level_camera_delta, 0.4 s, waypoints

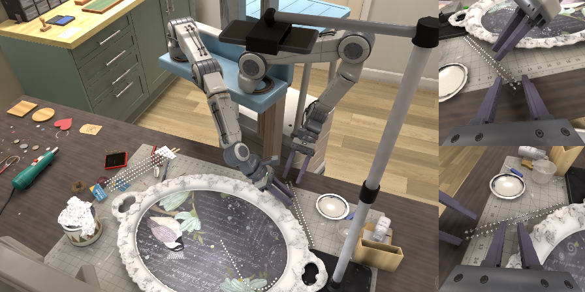R 183 941 735, 70 68 -20, -28 0 -96, 22. L 203 940 824, -42 62 -67, -85 0 53, 40. Camera 972, -4 68 73, 100 5 0

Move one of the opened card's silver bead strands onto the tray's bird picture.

R502511499498501494478 L501507505492496505475
